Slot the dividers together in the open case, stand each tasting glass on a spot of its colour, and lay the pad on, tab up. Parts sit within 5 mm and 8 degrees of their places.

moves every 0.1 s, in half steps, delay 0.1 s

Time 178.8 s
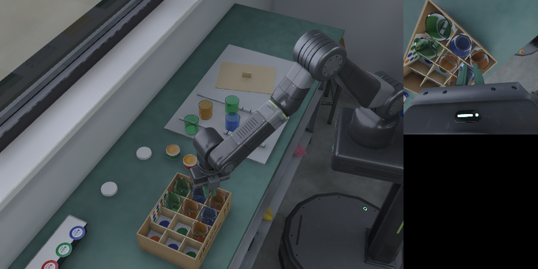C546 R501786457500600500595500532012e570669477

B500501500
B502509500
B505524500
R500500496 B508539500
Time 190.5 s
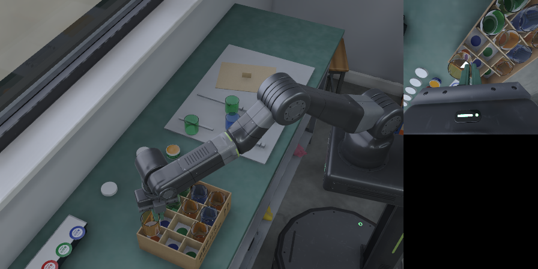C546 R463781432499600500595501532004e546685455

R503550501
R503542501
R503536501
R503526501
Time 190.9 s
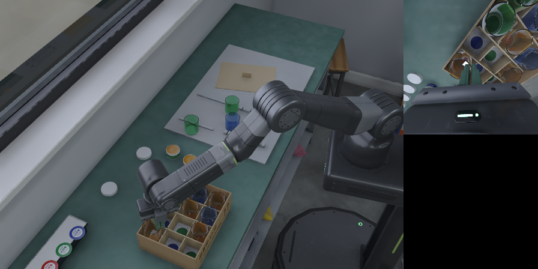C546 R463792432499600500595501532004e544691454

R503516501
R503506501
hold
hold
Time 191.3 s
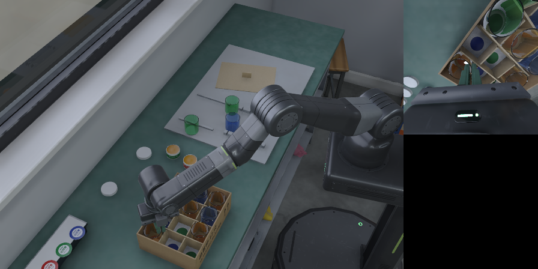C546 R463796432499600500595501532004e543693453

R503498501500500500510
R503498501500500500507
hold
hold
hold
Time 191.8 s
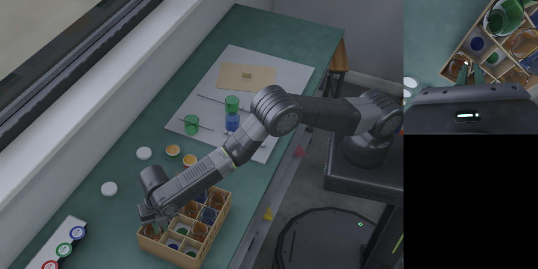C546 R463796432499600500595501532013e543693453

hold
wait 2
R501486502
R501470504
R506454509
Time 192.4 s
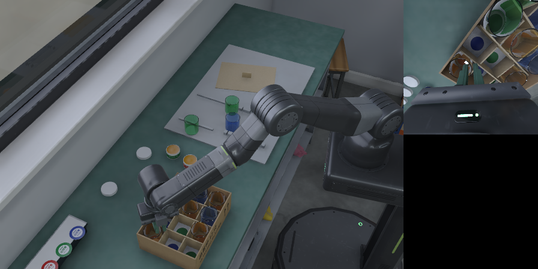C546 R463795432499600500595501532011e543693453

R513450516
R525462540
R535482566
R544494583
